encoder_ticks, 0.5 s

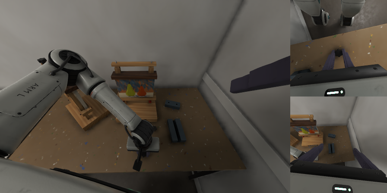R joints 15 137 49 136 -50 70 -111, 314 -179 1242, 64 0 -77, 0 -100 0, 128. L joints 93 14 -127 120 -107 58 120, 288 59 778, 0 0 -100, -18 98 0, 30. Torso joints 376. Base. Head 13 45. Camera 149 18 1347, 69 16 -71, 23 -97 0
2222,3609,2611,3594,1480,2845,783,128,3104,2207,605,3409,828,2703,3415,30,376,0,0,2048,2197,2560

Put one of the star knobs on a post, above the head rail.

2222,3609,2611,3595,1480,2845,784,128,3194,2277,655,3457,934,2737,3388,0,376,0,0,2048,2196,2560
